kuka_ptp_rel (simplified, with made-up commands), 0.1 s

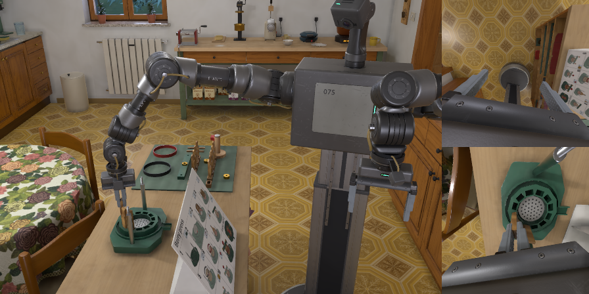R joints -59 128 -26 79 1 29 -87, 372 -716 136, 0 0 -100, -52 85 0, 8. L joints 117 12 -105 90 -81 27 166, 539 107 379, 0 0 -100, 0 -100 0, 110. Torso joints 844. Base. Camera 1434 46 932, -85 -31 -42, -33 94 -2

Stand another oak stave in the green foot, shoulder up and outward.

R: PTP_REL {A1 -0.23, A2 0.00, A3 0.20, A4 0.08, A5 -0.01, A6 -0.21, A7 0.06}
R: GRIP(0.0)
